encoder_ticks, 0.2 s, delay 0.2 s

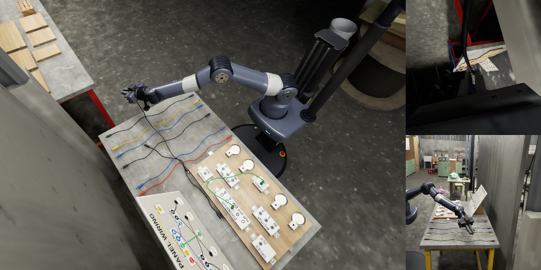R joints 31 73 35 -75 31 -92, 707 -518 148, 40 -83 -39, 90 43 0, 10. Torso joints 530. Base. Camera 841 326 1008, -32 -39 -87, -80 60 3
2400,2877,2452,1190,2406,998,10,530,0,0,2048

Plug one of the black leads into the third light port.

2455,2814,2486,1122,2312,1009,0,530,0,0,2048
